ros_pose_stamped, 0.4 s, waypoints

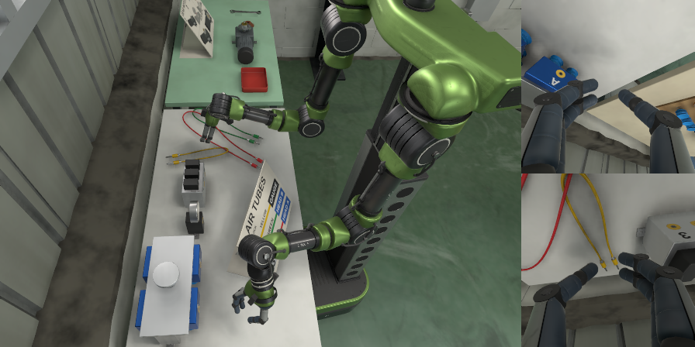R 520 -361 1001, 35 0 -94, 16 99 6, 27, tips 0 -22 145, 12 22 147, -12 22 147. L 499 380 1019, 37 12 -92, -53 84 -10, 27, tips 0 22 146, 12 -21 147, -12 -21 147. Base. Camera 563 662 2057, -17 -59 -79, -97 23 4
right_pose: {position: {x: 0.5205, y: -0.3614, z: 1.0014}, orientation: {x: 0.085, y: 0.980, z: 0.015, w: 0.179}}
right_gripper: {position: 0.0266}
right_thumb: {thumb_x: 0.0000, thumb_y: -0.0221, thumb_z: 0.1450}
right_index: {index_x: 0.0115, index_y: 0.0216, index_z: 0.1466}
right_middle: {middle_x: -0.0115, middle_y: 0.0216, middle_z: 0.1466}
left_pose: {position: {x: 0.4991, y: 0.3803, z: 1.0187}, orientation: {x: -0.283, y: 0.938, z: 0.006, w: 0.198}}
left_gripper: {position: 0.0268}
left_thumb: {thumb_x: 0.0000, thumb_y: 0.0225, thumb_z: 0.1457}
left_index: {index_x: 0.0115, index_y: -0.0214, index_z: 0.1468}
left_middle: {middle_x: -0.0115, middle_y: -0.0214, middle_z: 0.1468}
base: {forward: 0.0000, left: 0.0000, turn_left: 0.000}

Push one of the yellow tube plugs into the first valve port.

right_pose: {position: {x: 0.6441, y: -0.3595, z: 0.9201}, orientation: {x: -0.060, y: 0.997, z: 0.028, w: 0.033}}
right_gripper: {position: 0.0267}
right_thumb: {thumb_x: 0.0000, thumb_y: -0.0223, thumb_z: 0.1451}
right_index: {index_x: 0.0115, index_y: 0.0220, index_z: 0.1467}
right_middle: {middle_x: -0.0115, middle_y: 0.0220, middle_z: 0.1467}
left_pose: {position: {x: 0.5019, y: 0.3800, z: 1.0207}, orientation: {x: -0.282, y: 0.938, z: 0.006, w: 0.201}}
left_gripper: {position: 0.0274}
left_thumb: {thumb_x: 0.0000, thumb_y: 0.0227, thumb_z: 0.1458}
left_index: {index_x: 0.0115, index_y: -0.0220, index_z: 0.1468}
left_middle: {middle_x: -0.0115, middle_y: -0.0220, middle_z: 0.1468}
